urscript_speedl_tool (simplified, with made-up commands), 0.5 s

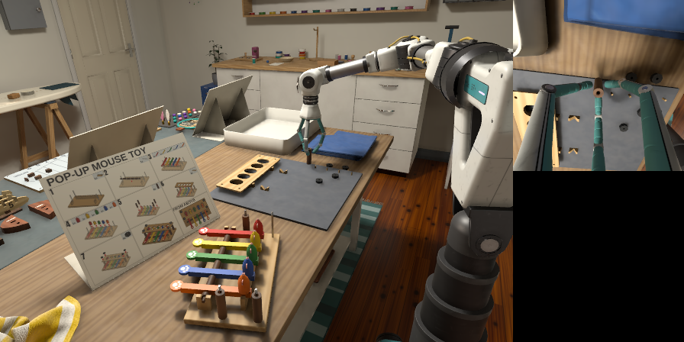R 199 545 1298, 0 100 -1, 60 -1 -80, 28, tips 0 -20 199, 18 10 199, -18 10 199. Base. Camera 612, -2 44 90, 100 4 0

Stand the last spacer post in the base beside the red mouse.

speedl(in_tool([0.000, 0.000, 0.000, 0.00, 0.00, 0.00]), a=5)
rq_move(253)
set_thumb([0.000, 0.015, 0.000])
set_index([-0.011, -0.006, 0.000])
set_middle([0.011, -0.006, 0.000])
set_base([0.000, 0.000, 0.000])
